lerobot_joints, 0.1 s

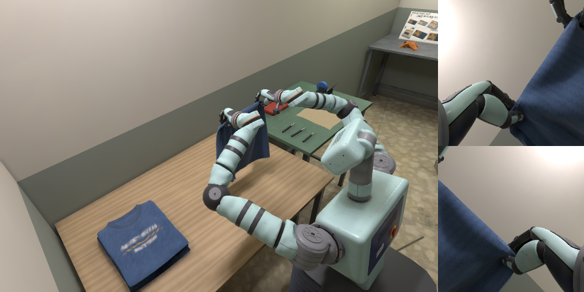R joints 106 64 -55 104 75 -95 92, 624 -158 433, 58 -1 -81, 81 -1 58, 0, tips 13 34 103, 19 46 105, 4 47 106. L joints 105 46 -47 97 70 -102 86, 627 56 431, 58 0 -81, -80 15 -57, 1, tips 17 -27 105, 18 -43 106, 3 -40 105. Torso joints 188. Base. Camera -87 671 1027, 62 -50 -61, -67 -74 -7
{"right_j1.pos": 106.4, "right_j2.pos": 64.4, "right_j3.pos": -55.0, "right_j4.pos": 103.8, "right_j5.pos": 74.6, "right_j6.pos": -94.5, "right_j7.pos": 92.4, "right_grip.pos": 0, "right_thumb_x.pos": 12.9, "right_thumb_y.pos": 34.0, "right_thumb_z.pos": 102.5, "right_index_x.pos": 18.6, "right_index_y.pos": 46.3, "right_index_z.pos": 105.1, "right_middle_x.pos": 4.2, "right_middle_y.pos": 47.5, "right_middle_z.pos": 106.0, "left_j1.pos": 104.8, "left_j2.pos": 45.6, "left_j3.pos": -47.4, "left_j4.pos": 96.5, "left_j5.pos": 69.9, "left_j6.pos": -101.9, "left_j7.pos": 86.0, "left_grip.pos": 2, "left_thumb_x.pos": 17.5, "left_thumb_y.pos": -27.3, "left_thumb_z.pos": 104.8, "left_index_x.pos": 17.8, "left_index_y.pos": -42.8, "left_index_z.pos": 105.7, "left_middle_x.pos": 3.3, "left_middle_y.pos": -39.7, "left_middle_z.pos": 105.2, "t1.pos": 188.4, "forward.pos": 0.0, "left.pos": 0.0, "turn_left.pos": 0.0}

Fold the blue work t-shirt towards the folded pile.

{"right_j1.pos": 106.4, "right_j2.pos": 64.4, "right_j3.pos": -55.0, "right_j4.pos": 103.8, "right_j5.pos": 74.6, "right_j6.pos": -94.5, "right_j7.pos": 92.4, "right_grip.pos": 0, "right_thumb_x.pos": 16.5, "right_thumb_y.pos": 60.2, "right_thumb_z.pos": 88.2, "right_index_x.pos": 15.8, "right_index_y.pos": 25.9, "right_index_z.pos": 94.1, "right_middle_x.pos": 4.2, "right_middle_y.pos": 34.7, "right_middle_z.pos": 99.0, "left_j1.pos": 104.8, "left_j2.pos": 45.7, "left_j3.pos": -47.4, "left_j4.pos": 96.6, "left_j5.pos": 69.9, "left_j6.pos": -101.9, "left_j7.pos": 86.0, "left_grip.pos": 0, "left_thumb_x.pos": 17.1, "left_thumb_y.pos": -62.4, "left_thumb_z.pos": 86.8, "left_index_x.pos": 14.7, "left_index_y.pos": -17.6, "left_index_z.pos": 92.0, "left_middle_x.pos": 4.6, "left_middle_y.pos": -28.6, "left_middle_z.pos": 98.1, "t1.pos": 188.4, "forward.pos": 0.0, "left.pos": 0.0, "turn_left.pos": 0.0}
